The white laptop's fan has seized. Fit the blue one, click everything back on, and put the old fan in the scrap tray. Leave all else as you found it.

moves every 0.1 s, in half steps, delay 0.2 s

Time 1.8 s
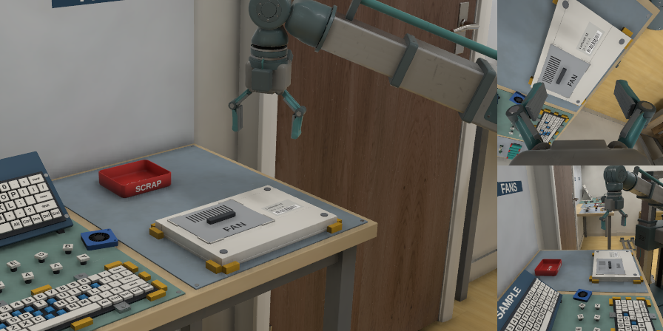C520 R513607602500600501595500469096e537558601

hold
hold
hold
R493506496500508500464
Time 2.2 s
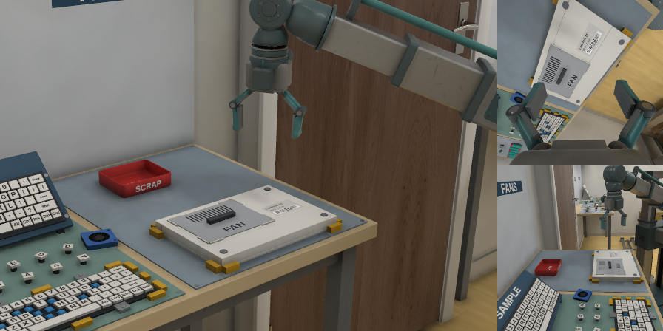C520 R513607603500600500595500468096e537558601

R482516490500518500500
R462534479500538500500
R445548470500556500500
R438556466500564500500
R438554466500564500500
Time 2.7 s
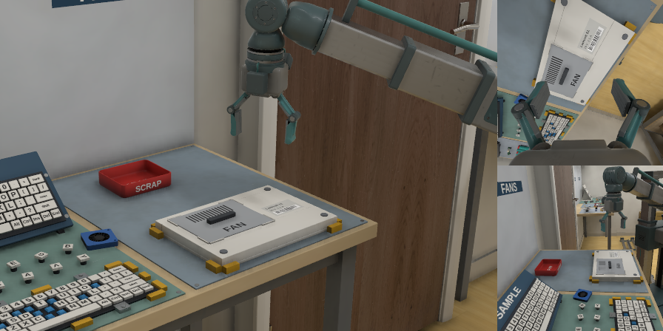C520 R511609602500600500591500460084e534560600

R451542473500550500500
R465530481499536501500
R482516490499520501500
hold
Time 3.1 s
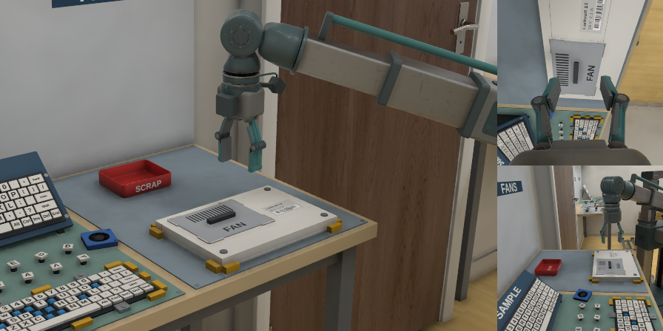C520 R500618596500600500572500430060e524568595

hold
hold
hold
hold
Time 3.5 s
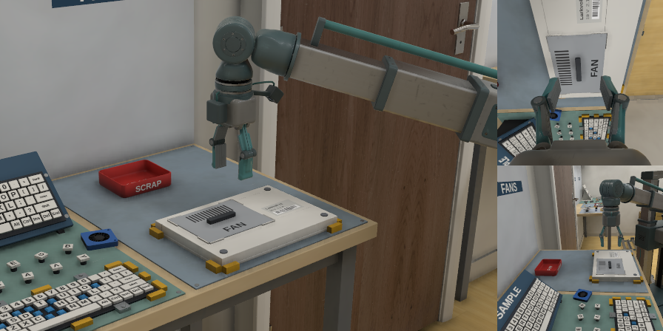C520 R498620595500600500565500424060e522569594

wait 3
R497512500500500500482
R493526496
R484554493
R477574489501500499500
R477572489
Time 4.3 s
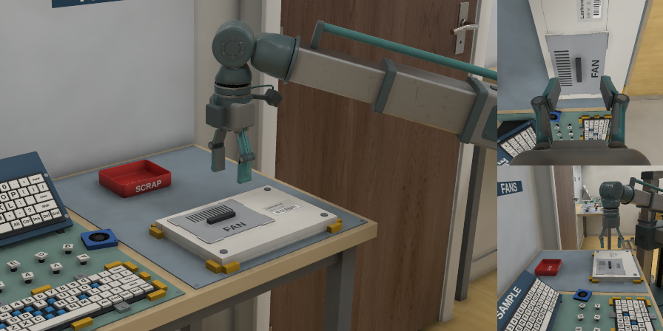C520 R497623595500600500565500424058e522571594

R482560490
R489548494
R496542499
R499534499
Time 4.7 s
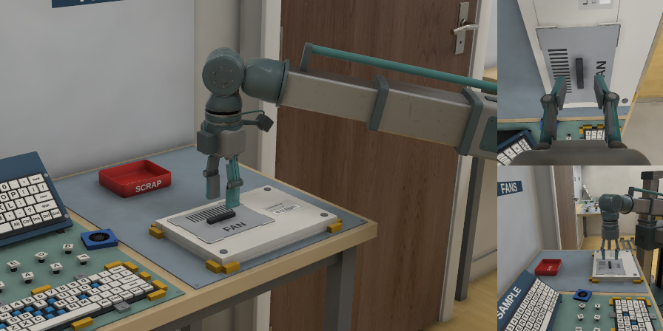C520 R494634593500600500565500424042e519581592

R500524500501500501460
R500516500501500501460
R500510500500500500460
R500504500500500500461
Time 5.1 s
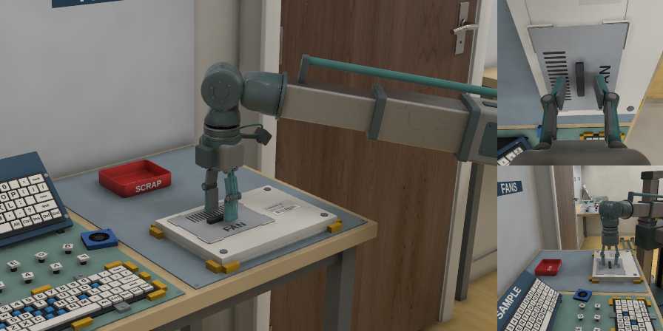C520 R494640593500600501565500424041e518586592

hold
hold
hold
hold
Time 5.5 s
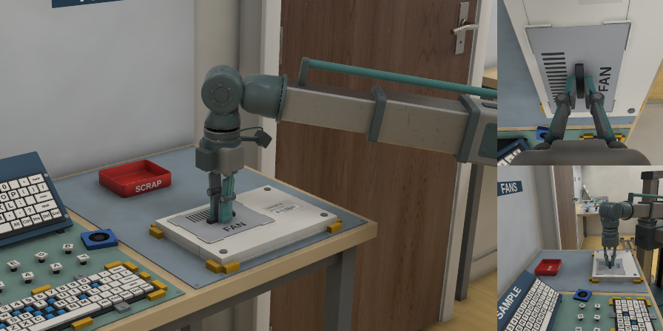C520 R494641592500600501565500424011e518587592

hold
R500494500
R500490500
R500482500
R500476500
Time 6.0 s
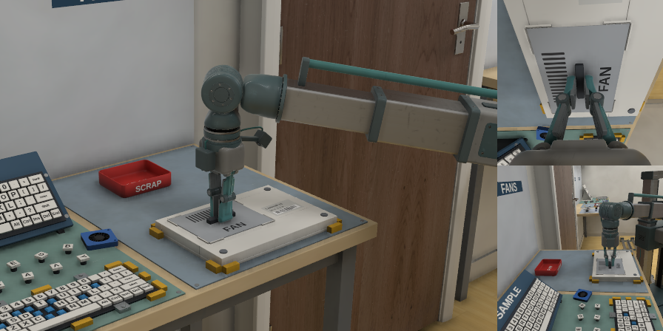C520 R494641592500600501565500424011e518587592

R500484500
hold
hold
hold
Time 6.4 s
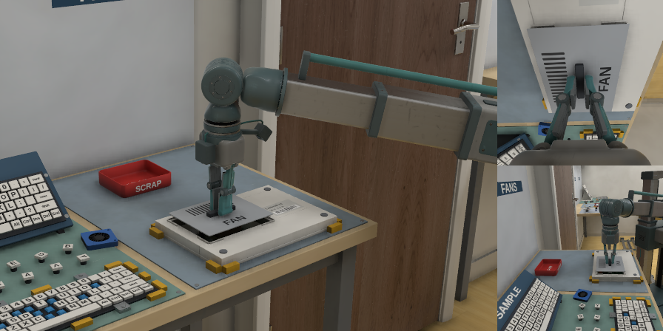C520 R494637592500600501565501424011e518584592

R500494517500498500500
R500490537500494500500
R501488575500490500500
R499490607500486500500
R499494630500482500500
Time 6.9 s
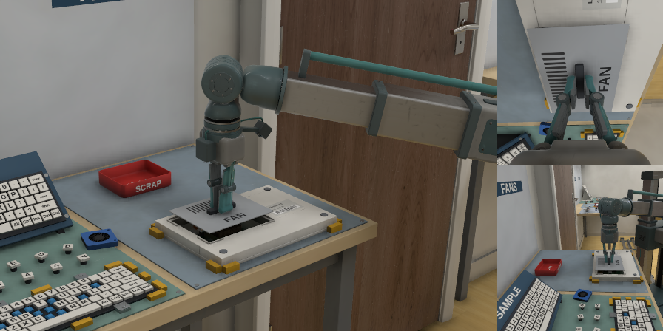C520 R494636595500600501566501425011e518583594

R499496639500482500500
R501500640500482500500
R501500640501482499500
R501504640503480500500
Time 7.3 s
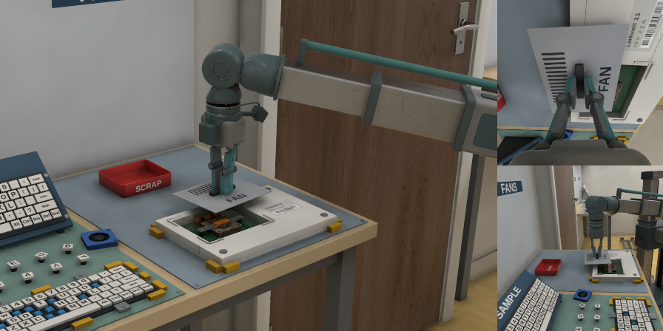C520 R493635615500600500573500431011e518582611

R499508636503482500500
R499512613501484501500
R500518585500490500500
R500532548501494499500
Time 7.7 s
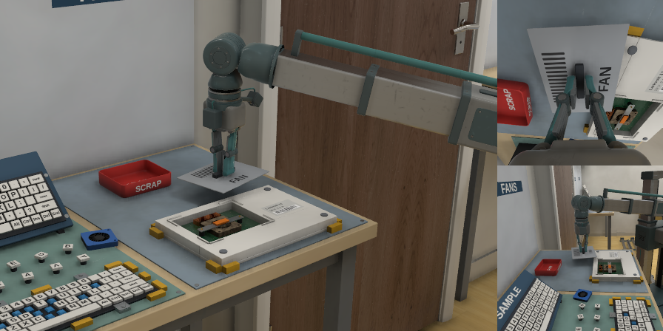C520 R494636638500600501580500440011e517583631

R500546523
R500548506
R500540500
R500528500
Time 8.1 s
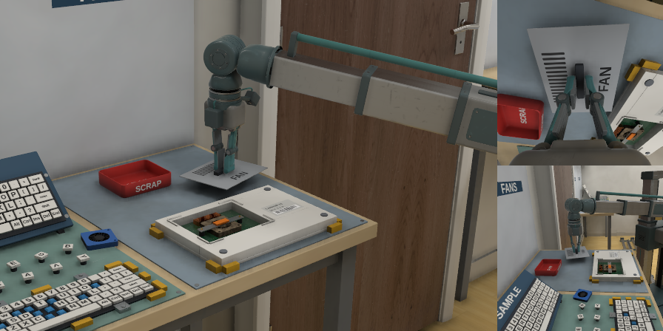C520 R493640649501600501583500444011e517587641

R500518500499500501515
R500506500
R500500500
R500496500500500500500
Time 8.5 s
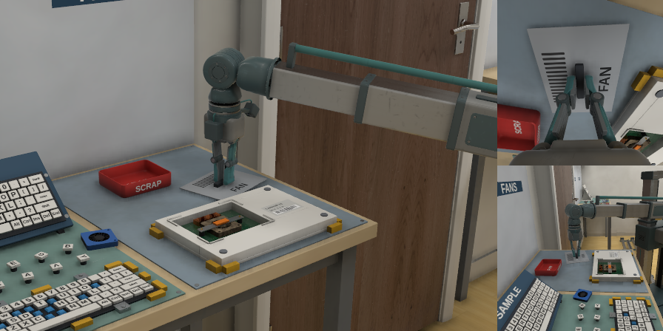C520 R493646649500600501583500444011e517592641

R500498500
hold
hold
hold
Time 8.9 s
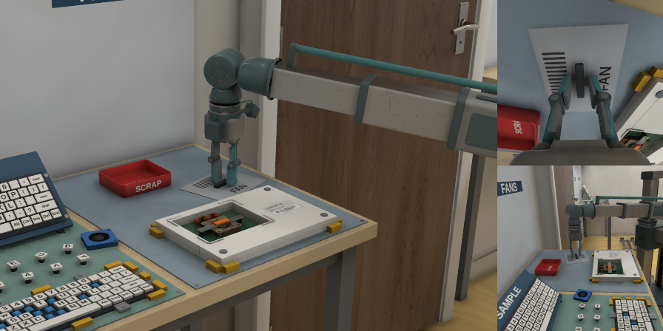C520 R493646649500600501583500444026e517592641

hold
R500492500
R500482500
R500470500
R500462497500500500524
R500458486500502500500
